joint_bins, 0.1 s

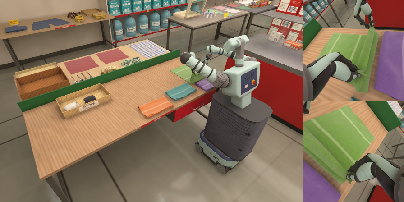R joints 85 51 -48 108 124 -132 117, 510 -116 847, -48 0 -88, 88 0 -48, 1, tips 12 31 105, 18 43 106, 6 44 106. L joints 129 61 -110 107 133 -55 43, 501 83 852, -47 0 -88, -73 56 39, 0, tips 13 -32 104, 18 -41 105, 5 -42 105. Torso joints 111. Base. Camera -550 1367 1814, 62 -45 -64, -58 -81 0

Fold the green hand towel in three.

127 123 128 117 125 128 120 0 128 128 128 128 128 128 128 128 128 122 123 130 116 135 123 121 0 128 128 128 128 128 128 128 128 128 128 128 128 128
